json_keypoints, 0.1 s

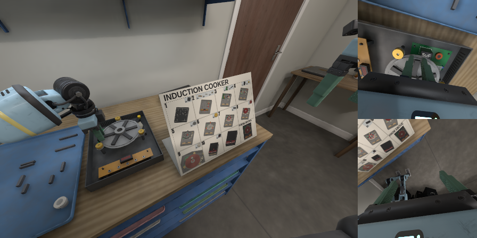R 402 -420 1155, 0 0 -100, 0 -100 0, 110. L 578 270 925, 0 0 -100, 95 33 0, 21. Base. Camera 203 -11 1305, 75 -10 -65, -13 -99 0
{"right": {"points": [401.6, -420.2, 1274.8, 401.7, -355.2, 1154.8, 401.6, -485.2, 1154.8]}, "left": {"points": [577.9, 270.6, 1045.0, 597.5, 277.2, 925.0, 558.7, 263.8, 924.9]}, "base": [0.0, 0.0, 0.000]}

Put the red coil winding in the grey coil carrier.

{"right": {"points": [402.0, -420.0, 1274.8, 402.1, -355.1, 1154.8, 402.0, -485.1, 1154.8]}, "left": {"points": [575.5, 275.0, 1060.9, 595.0, 281.5, 941.0, 556.3, 268.2, 940.9]}}
